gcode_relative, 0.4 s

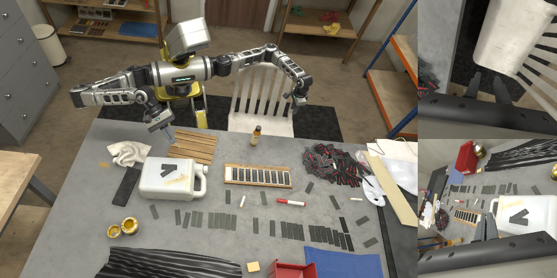R 483 -115 1010, 61 38 -70, 12 -91 -39, 1. L 271 594 805, 1 5 -100, -98 19 0, 30. Base. Camera 1090 -158 1848, -56 18 -81, 25 97 4

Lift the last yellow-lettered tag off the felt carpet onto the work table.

T1 G91 G1 X-12.2 Y-44.4 Z70.2 A0.0 B0.0 C0.0 S0.2
T2 G91 G1 X22.5 Y-102.4 Z51.0 A-5.5 B1.2 C1.2 S26.7
